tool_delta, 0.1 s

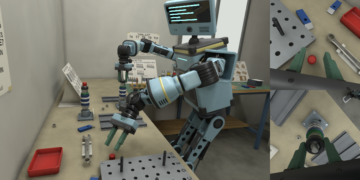R -74 264 1235, -1 100 -1, 95 1 -31, 40. L -73 399 630, -43 70 -57, -80 1 61, 42. Base. Camera 463, 1 26 97, 100 -4 0

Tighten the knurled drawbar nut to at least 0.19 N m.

R501501500500500556496 L500500500 B500500500
